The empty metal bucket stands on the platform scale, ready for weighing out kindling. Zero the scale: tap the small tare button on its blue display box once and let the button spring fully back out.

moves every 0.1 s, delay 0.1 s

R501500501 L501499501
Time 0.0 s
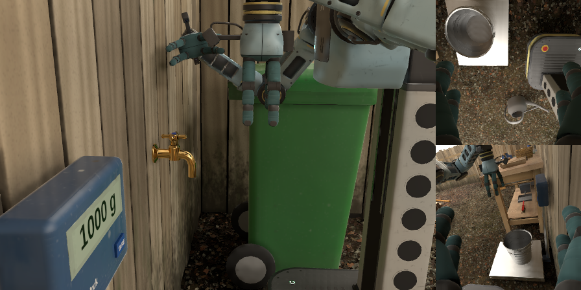C516 R483510521512507401403523490111t519434631i519566631m481566631r481434631e543544584 L515528411500600500508500600112t519566631i519434631m481434631r481566631e576500374

Lt500493503i500504502m500504502r500496502
Lt500467509i500512505m500512505r500488505
Lt500440506i500540509m500540509r500460509
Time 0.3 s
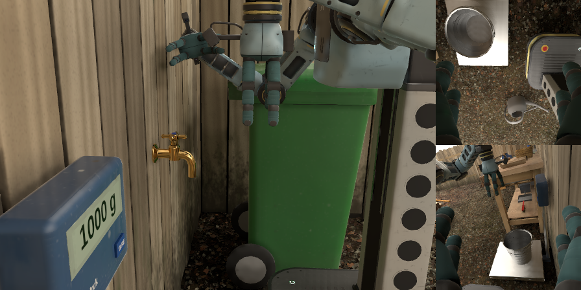C516 R483510522512507401403523490111t519434631i519566631m481566631r481434631e543544584 L515528411500600500508500600110t519562633i519436632m481436632r481564632e576500374

Lt500421492i500547507m500547507r500453507
Lt500427476i500543504m500543504r500457504
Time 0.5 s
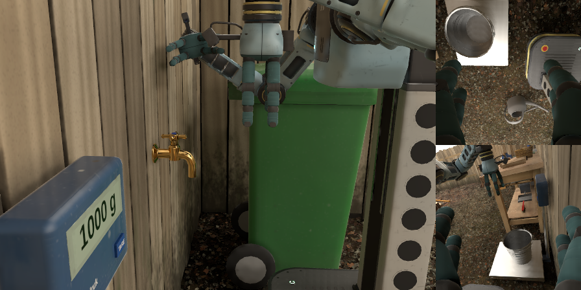C516 R483510522512507401403523490111t519434631i519566631m481566631r481434631e543544584 L514528411500600500508500600030t519510639i519463640m481463640r481537640e576500374

Lt500456480i500528499m500528499r500472499
Lt500481488i500508500m500505500r500495500
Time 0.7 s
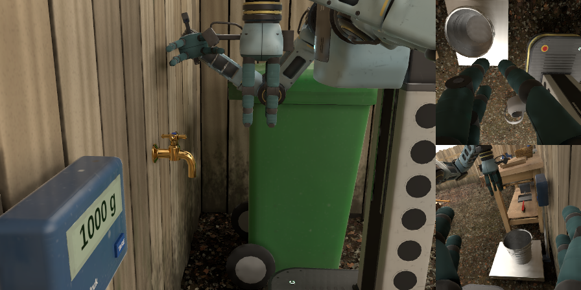C516 R483510522512507401403523490111t519434631i519566631m481566631r481434631e543544584 L514528411500600500508500600000t519483630i519472641m481481641r481519641e576500374

Lt499487490i500514499m500500499r500499499
Lt494495495i500522493m500500495r500500495
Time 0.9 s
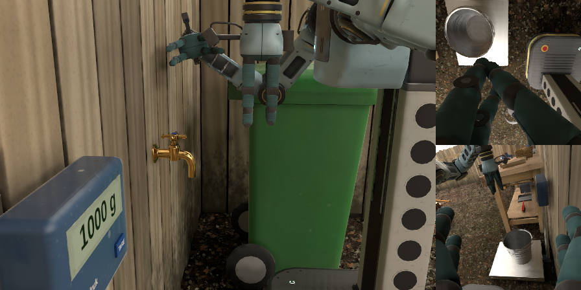C516 R483510522512507401403523490111t519434631i519566631m481566631r481434631e543544584 L514528411500600500508500600000t518480629i519469641m481485640r481515640e576500374

Lt489509501i500520482m500503482r500497482
Lt485518502i500515469m500504470r500497470
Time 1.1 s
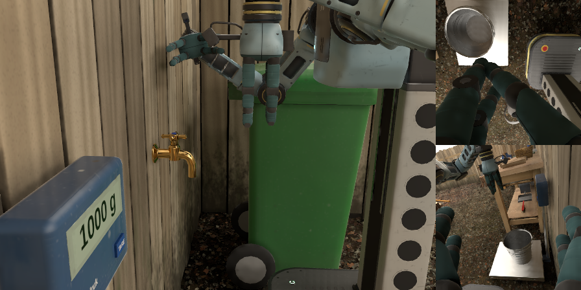C516 R483510522512507401403523490111t519434631i519566631m481566631r481434631e543544584 L514528411500600500508500600000t516483630i519473640m481486638r481513638e576500374

Lt489515501i500510471m500499474r500501470
Li500504477m500498480r500501482
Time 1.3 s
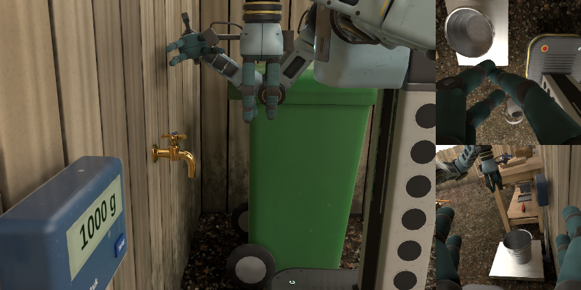C516 R483510522512507401403523490111t519434631i519566631m481566631r481434631e543544584 L514528411500600500508500600000t506493631i519484624m481490621r481510621e576500374

Lt497506500i500500491r500503493
Lt498501500i500498497m500498495r500502497
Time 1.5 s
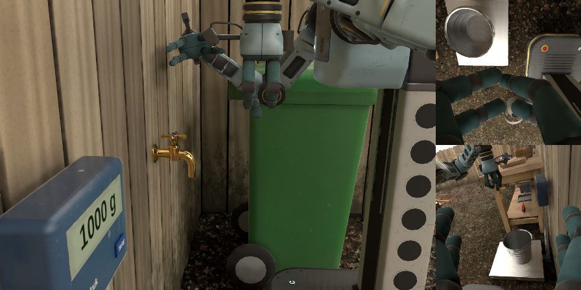C516 R483510522512507401403523490111t519434631i519566631m481566631r481434631e543544584 L514528411500600500508500600000t503498631i519486611m481488609r481511609e576500374

Li500500497m500499497r500501497
L499502497500500503500i500501497
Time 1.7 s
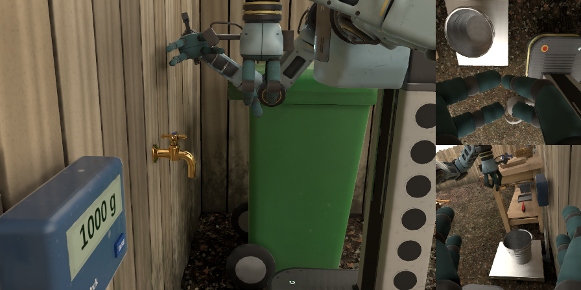C516 R483510522512507401403523490111t519434631i519566631m481566631r481434631e543544584 L514528411500600500508500600000t502500631i519485609m481487606r481513607e576500374

L495505492500499507500t499500500e509512504
L490510485499498512500i500501498e517520507
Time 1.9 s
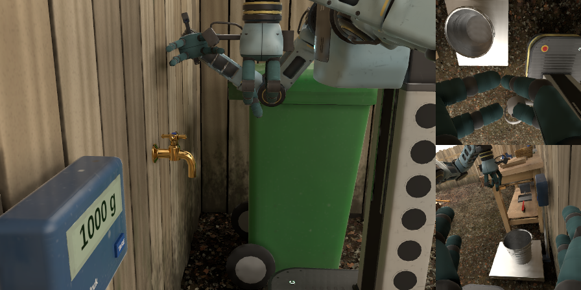C516 R483510522512507401403523490111t519434631i519566631m481566631r481434631e543544584 L514529410497600500507500600000t502499631i519486607m481487605r481513606e577501375

L485514479499497516500t499500501i500501498
L482518474499496520500i500501499
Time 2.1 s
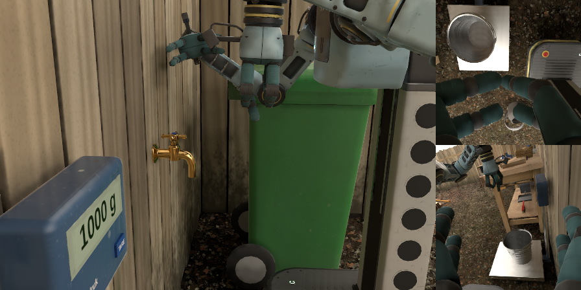C516 R483510522512507401403523490111t519434631i519566631m481566631r481434631e543544584 L512531407491600500506500600000t502500632i519487606m481487605r481513606e581505376

L480519472499496522500e533534520
L479520470499496524500e532542527
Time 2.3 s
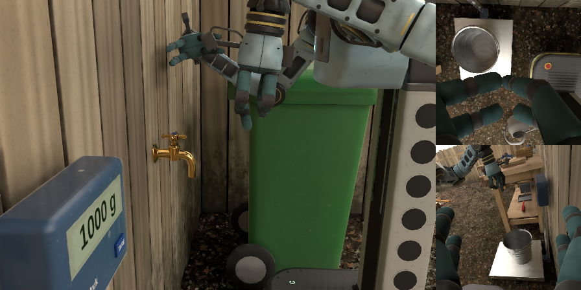C516 R483510521512507401403523490111t519434631i519566631m481566631r481434631e543544584 L507535401477597499503501600000t501499632i519487606m481487605r481513606e587510379

L479520469499496524500e528544531
L479521469499495524500
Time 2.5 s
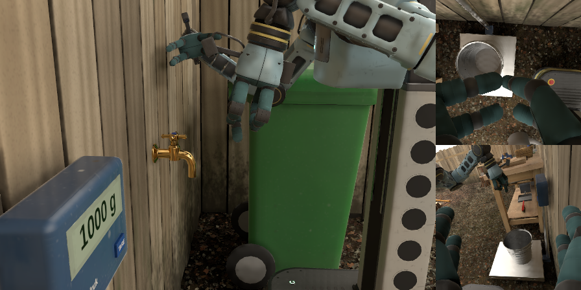C516 R483510522512507401403523490111t519434631i519566631m481566631r481434631e543544584 L504538397466594499501501600000t501499632i519487606m481487605r481513606e592518384

L479521469499495524500
L478521470498495524500
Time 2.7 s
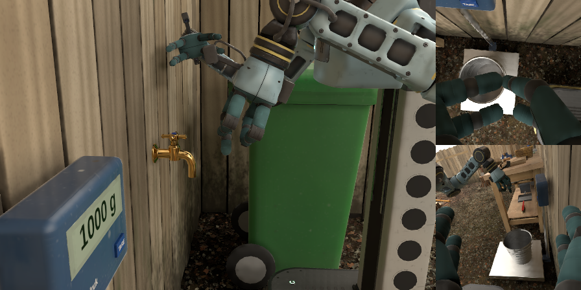C516 R483510521512507401403523490111t519434631i519566631m481566631r481434631e543544584 L500541392454589498498501600000t501499632i519487606m481487605r481513606e596524389

L478522470498495524500
L477522473498495524500
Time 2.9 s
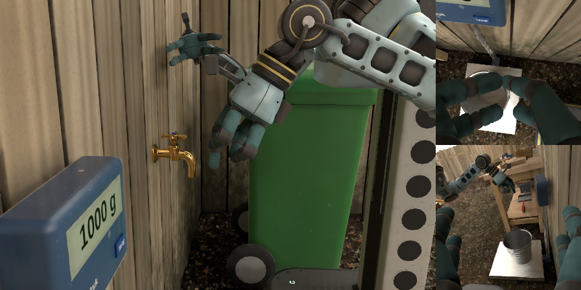C516 R483510522512507401403523490111t519434631i519566631m481566631r481434631e543544584 L494546385439579495494502600000t501499632i519487606m481487605r481513606e599528394

L477522477499496523500
L479519483499496520500
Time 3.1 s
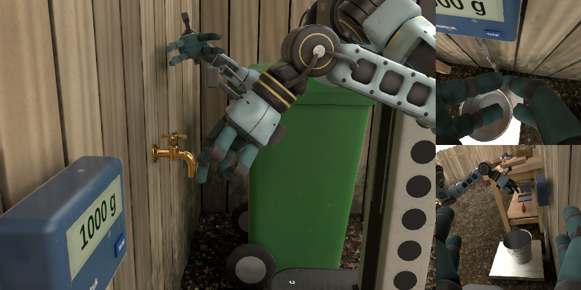C516 R483510522512507401403523490111t519434631i519566631m481566631r481434631e543544584 L491549382432573494492501600000t501499632i519487606m481487605r481513606e601532399

L482515488499497516500
L488510494499498511500
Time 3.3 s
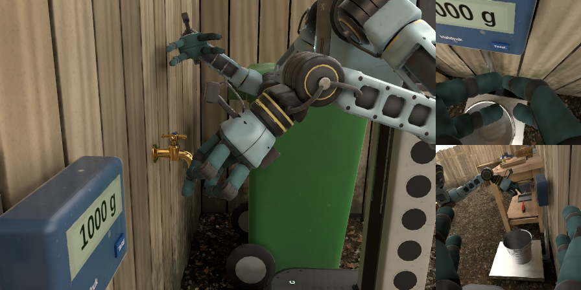C516 R483510521512507401403523490111t519434631i519566631m481566631r481434631e543544584 L486553378422563492490500599000t501499632i519487606m481487605r481513606e600535402

hold
hold
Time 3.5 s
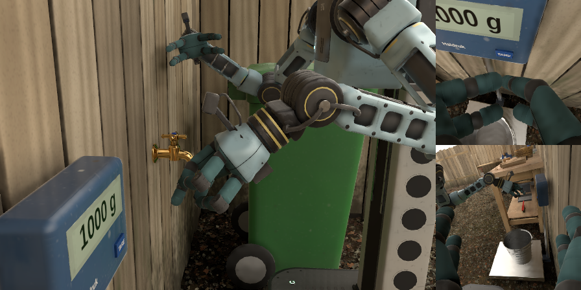C516 R483510522512507401403523490111t519434631i519566631m481566631r481434631e543544584 L484554377420560491489500599000t501499632i519487606m481487605r481513606e600536404

hold
hold
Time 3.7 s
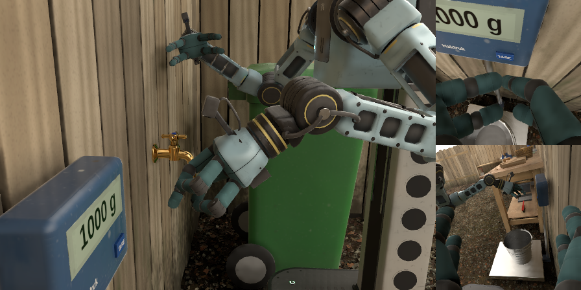C516 R483510522512507401403523490111t519434631i519566631m481566631r481434631e543544584 L484554377420559491489500599000t501499632i519487606m481487605r481513606e600536404

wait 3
L501498500
hold
hold
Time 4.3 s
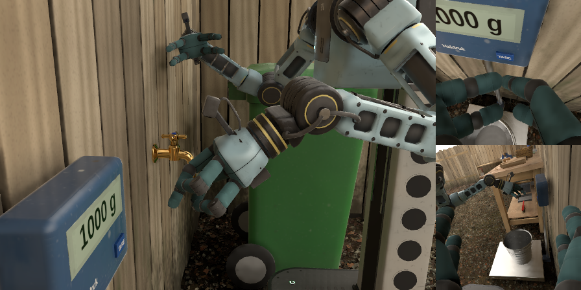C516 R483510522512507401403523490111t519434631i519566631m481566631r481434631e543544584 L484554377420559491489500599000t501499632i519487606m481487605r481513606e600536404

hold
L491509498
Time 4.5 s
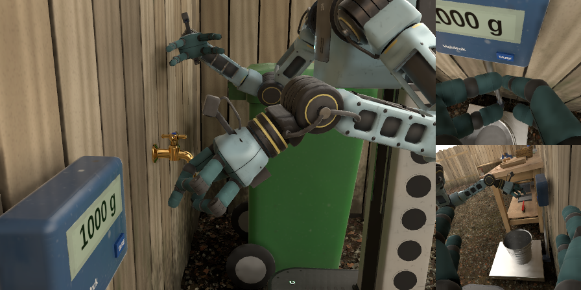C516 R483510522512507401403523490111t519434631i519566631m481566631r481434631e543544584 L484554377420559491489500599000t501499632i519487606m481487605r481513606e600536404

L481519496
L472528493
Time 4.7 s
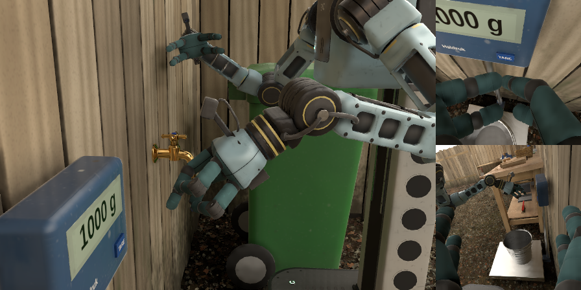C516 R483510522512507401403523490111t519434631i519566631m481566631r481434631e543544584 L481557377419559491489500599000t501499632i519487606m481487605r481513606e598537403

L470530492e473507491
L474526493e476505492
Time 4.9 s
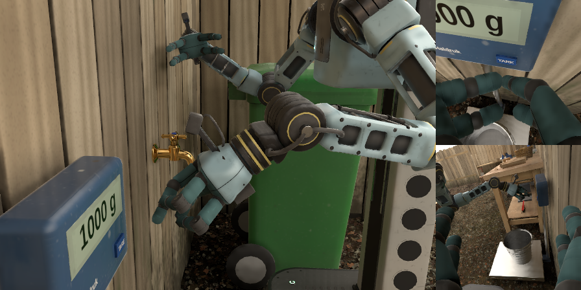C516 R483510522512507401403523490111t519434631i519566631m481566631r481434631e543544584 L476562375419559491489500599000t501499632i519487606m481487605r481513606e593539402

L480521494e481504494
L485513497e484504496
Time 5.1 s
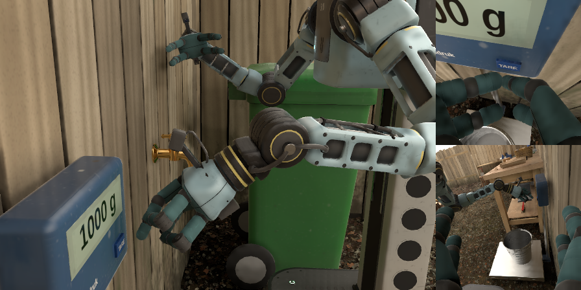C516 R483510521512507401403523490111t519434631i519566631m481566631r481434631e543544584 L472566374420559491489500599000t501499632i519487606m481487605r481513606e589539400

L487506499e486503497
L489502501e488502498
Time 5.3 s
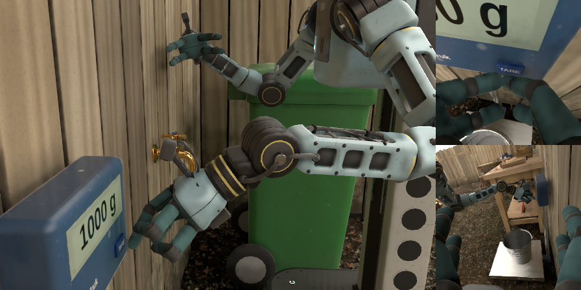C516 R483510521512507401403523490111t519434631i519566631m481566631r481434631e543544584 L469568374420559491489500599000t501499632i519487606m481487605r481513606e587540400

L491500501e490502498
L494499501t500501500e493501499
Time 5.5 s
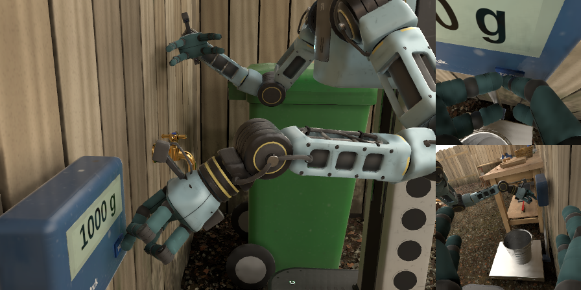C516 R483510522512507401403523490111t519434631i519566631m481566631r481434631e543544584 L468568374420559491489500599000t501498632i519487606m481487605r481513606e585540399

Le495501499
hold
